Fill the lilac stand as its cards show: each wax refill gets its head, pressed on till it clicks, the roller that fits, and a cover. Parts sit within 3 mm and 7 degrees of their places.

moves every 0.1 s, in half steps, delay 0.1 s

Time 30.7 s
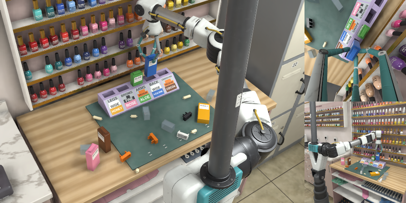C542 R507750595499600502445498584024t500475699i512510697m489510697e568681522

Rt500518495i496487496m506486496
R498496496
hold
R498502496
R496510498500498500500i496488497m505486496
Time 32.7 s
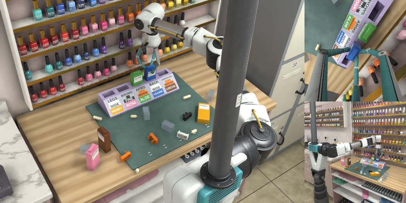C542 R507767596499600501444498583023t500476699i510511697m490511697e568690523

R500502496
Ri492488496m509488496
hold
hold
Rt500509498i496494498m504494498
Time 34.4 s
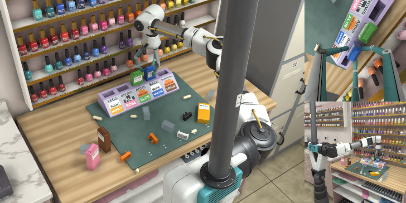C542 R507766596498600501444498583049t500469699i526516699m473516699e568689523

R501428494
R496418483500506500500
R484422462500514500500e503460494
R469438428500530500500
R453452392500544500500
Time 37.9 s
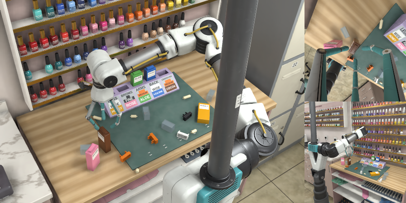C542 R464760500500600500576500565050t500469699i527516699m473516699e552665513

R498538498500490498500
R498556498500490498500
R498560498
R500548496
R500534496t500502500i498498500m502498500
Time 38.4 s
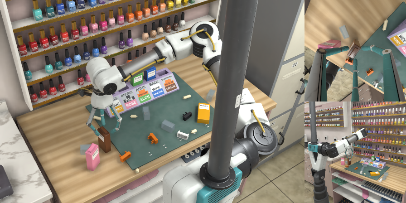C542 R463770500501600500572499569050t500469699i527516699m473516699e550671514

Rt500508500i494496500m507496500
Rt500512500i490494500m510494500
R500500498t500512500i490494500m510494500
Rt500499500i490493500m499500500
Rt500506498i495495498m506495498
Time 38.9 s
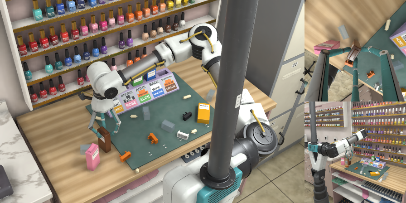C542 R463772500500600500572500569034t500476701i518512700m480513700e550672515

Rt500513495i491492495m513490494
Rt500519494i488490494m519487493
R498496498i488489494m514488494
R498484498t500516495i489488495m509487496e502488496
R502468500500498500500i491488495m508486496
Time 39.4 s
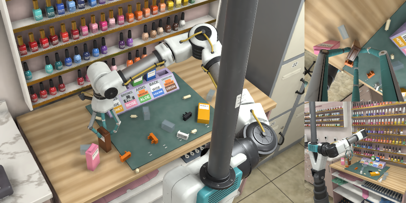C542 R463772500500600500572500569026t500477699i514511698m487512698e550672515

R513444513500492500500i492487496m507486496
R527424533500484500500
R548408559502472500500i488490495m513490494
R564400581502464500500
R574400596500458500500e589482514
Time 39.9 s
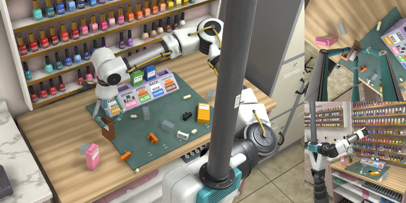C542 R470757509500600501562499579024t500477699i511511697m489511697e560666516

R577406605500454500500i491489496m509489497e587488511
R581412609500452500500e582492509
R583416611502450498500m507488497e578498506
R582420615502450498500e566502505
R582426617502448498500e558506504
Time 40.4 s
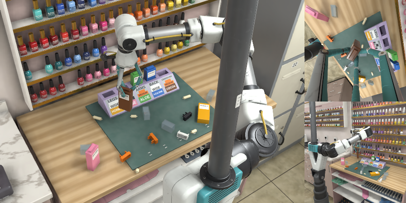C542 R487738533499600501531500595024t500477699i511511697m489511698e579664518

R582434621502448498500i492488496m508487496e550510503
R583438624502446500500i490490496m510489495e540512504
R583446626502446498500e530514503
R585454630502446498500e515516506
R582466633502446498500e501518506
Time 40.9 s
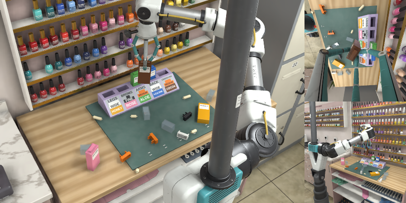C542 R505726561499600501492499600023t500477699i510511697m489511697e587666518

R580480635502446498500e485520508
R574500637502446498500e469526509
R568522636502448498500e451534511
R557554629504454498500e436546515
R542582615504462498500i492489496e420556516
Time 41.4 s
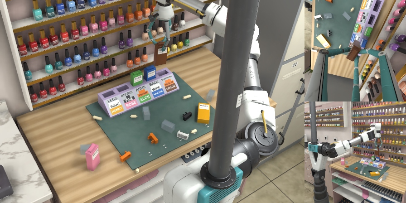C542 R520728591499600500456499590023t500477699i510511697m489511697e580671521

R522602591504472498500
R507604565504482498500
R496584538
R496558520
R497530506
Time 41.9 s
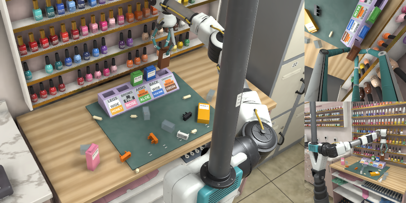C542 R523748605499600501444499583023t500477699i510511697m490511697e567683522

hold
hold
hold
hold
hold
R501496490
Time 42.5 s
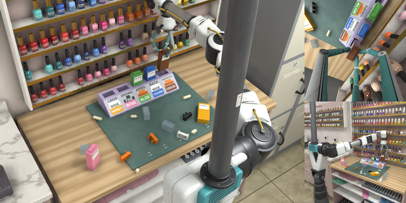C542 R523750606499600502444498583023t500477699i510511697m490511697e567684522

R501496488
Rm508488496
hold
hold
R499506494500504500500
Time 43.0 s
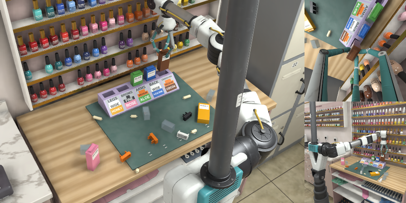C542 R523750606499600502444498583023t500477699i510511697m489511697e569684523

R501516494500508500500
R501526494
R501528494500506500500
R501522494
R501518494
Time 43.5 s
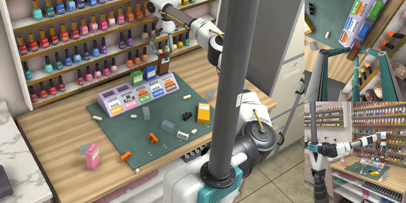C542 R523755606500600502448498586023t500477699i510511697m489511697e569686523

R501516494
R501518494
R501522494
R501528494i493488496m508487496
R501534494e496516500
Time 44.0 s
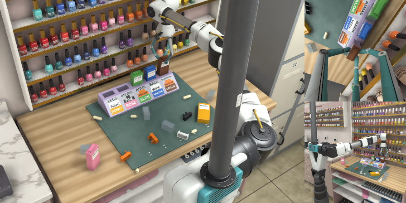C542 R523760606500600502448498586023t500477699i510511697m489511697e570689524

R501536494
R501530494
R501524494
R501518494
R501514492
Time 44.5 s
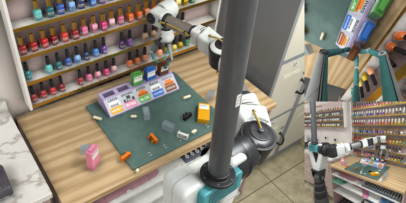C542 R522767606499600502448498586023t500477699i511511697m490512697e571691524

R501508492
hold
hold
R501496494i492489496m507486496
hold
hold
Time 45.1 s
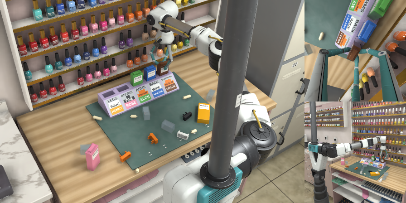C542 R522767606499600502448498586023t500477699i511511697m490512697e570692524

hold
hold
Rm506485496
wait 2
Rt500516496i492490496m508489496
Rt500508498i496495498m503493498
Rt500499500i501500500m499500500
Ri501500500m499500500
Rt500498500i501500500m498500500
Rt500498500i502500500m498500500
Rt500497500i503501500m497500500
Rt500494500i512504501m487503501
Rt500496501i514503502m483503502
Ri510501502m484502502
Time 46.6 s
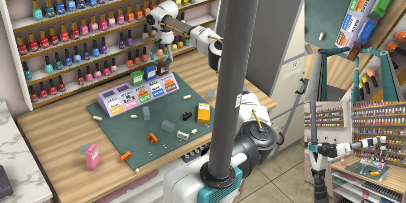C542 R522767606500600502448498586041t500470699i520515698m480516698e570692524

Ri504500501m495500501
R501490494m501499500
R501480494
R503454494
R503424492
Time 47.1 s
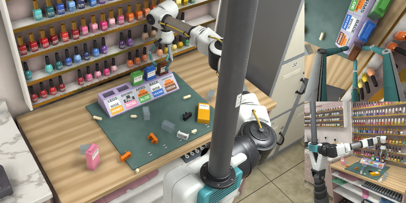C542 R522766606500600502448498586050t500469700i527516700m472516699e570690524

R499408490
R496410483500498500500
R484426462500496500500
R467444432500492500500e545466497
R450460400500488500500e563464497
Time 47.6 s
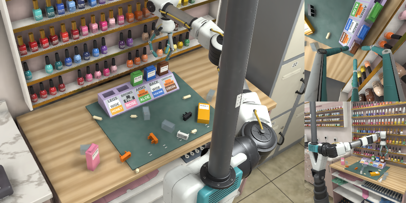C542 R521750603499600502447498585050t500469700i527516700m472516699e574683523

R435472374500484500500
R427482359498482500500
R423488355498480500500
R423490355498480500500e510486497
R423494355498480500500e498484496
